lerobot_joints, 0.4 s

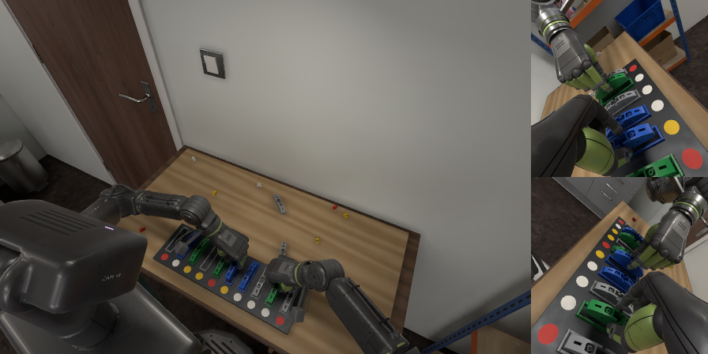R joints 82 57 -99 120 106 -45 -46, 347 -111 66, 2 6 -100, -12 99 6, 4, tips 16 33 124, 17 59 125, 7 45 62, -10 43 56, -22 41 51. L joints 47 40 -61 128 66 -68 -4, 327 26 67, 0 -4 -100, -19 98 -4, 4, tips 15 -32 124, 17 -58 126, 7 -45 63, -10 -43 56, -22 -42 51. Torso joints 390. Base. Camera 78 -280 883, 53 40 -74, 59 -80 -1
{"right_j1.pos": 82.0, "right_j2.pos": 56.9, "right_j3.pos": -99.2, "right_j4.pos": 119.7, "right_j5.pos": 105.5, "right_j6.pos": -45.5, "right_j7.pos": -46.3, "right_grip.pos": 4, "right_thumb_x.pos": 16.0, "right_thumb_y.pos": 33.3, "right_thumb_z.pos": 123.9, "right_index_x.pos": 16.6, "right_index_y.pos": 58.6, "right_index_z.pos": 125.5, "right_middle_x.pos": 6.8, "right_middle_y.pos": 45.1, "right_middle_z.pos": 62.2, "right_ring_x.pos": -9.8, "right_ring_y.pos": 42.9, "right_ring_z.pos": 55.7, "right_little_x.pos": -21.9, "right_little_y.pos": 41.3, "right_little_z.pos": 50.7, "left_j1.pos": 46.7, "left_j2.pos": 39.9, "left_j3.pos": -61.3, "left_j4.pos": 127.9, "left_j5.pos": 65.6, "left_j6.pos": -67.9, "left_j7.pos": -3.6, "left_grip.pos": 4, "left_thumb_x.pos": 15.4, "left_thumb_y.pos": -32.3, "left_thumb_z.pos": 124.1, "left_index_x.pos": 16.6, "left_index_y.pos": -57.5, "left_index_z.pos": 125.7, "left_middle_x.pos": 6.7, "left_middle_y.pos": -44.8, "left_middle_z.pos": 62.5, "left_ring_x.pos": -10.4, "left_ring_y.pos": -43.1, "left_ring_z.pos": 55.7, "left_little_x.pos": -22.0, "left_little_y.pos": -41.9, "left_little_z.pos": 51.1, "t1.pos": 389.7, "forward.pos": 0.0, "left.pos": 0.0, "turn_left.pos": 0.0}

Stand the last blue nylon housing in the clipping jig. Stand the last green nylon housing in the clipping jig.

{"right_j1.pos": 80.4, "right_j2.pos": 55.8, "right_j3.pos": -99.9, "right_j4.pos": 118.7, "right_j5.pos": 103.8, "right_j6.pos": -44.6, "right_j7.pos": -47.2, "right_grip.pos": 0, "right_thumb_x.pos": 18.3, "right_thumb_y.pos": 49.8, "right_thumb_z.pos": 118.1, "right_index_x.pos": 18.8, "right_index_y.pos": 43.0, "right_index_z.pos": 119.4, "right_middle_x.pos": 6.8, "right_middle_y.pos": 45.1, "right_middle_z.pos": 62.1, "right_ring_x.pos": -9.9, "right_ring_y.pos": 43.1, "right_ring_z.pos": 55.4, "right_little_x.pos": -21.5, "right_little_y.pos": 41.3, "right_little_z.pos": 50.7, "left_j1.pos": 44.8, "left_j2.pos": 39.9, "left_j3.pos": -62.4, "left_j4.pos": 127.1, "left_j5.pos": 62.7, "left_j6.pos": -66.1, "left_j7.pos": -4.2, "left_grip.pos": 0, "left_thumb_x.pos": 18.0, "left_thumb_y.pos": -50.2, "left_thumb_z.pos": 118.1, "left_index_x.pos": 18.9, "left_index_y.pos": -40.4, "left_index_z.pos": 118.5, "left_middle_x.pos": 6.7, "left_middle_y.pos": -44.8, "left_middle_z.pos": 62.4, "left_ring_x.pos": -10.7, "left_ring_y.pos": -43.5, "left_ring_z.pos": 55.5, "left_little_x.pos": -21.4, "left_little_y.pos": -41.0, "left_little_z.pos": 51.7, "t1.pos": 389.7, "forward.pos": 0.0, "left.pos": -0.1, "turn_left.pos": 0.0}
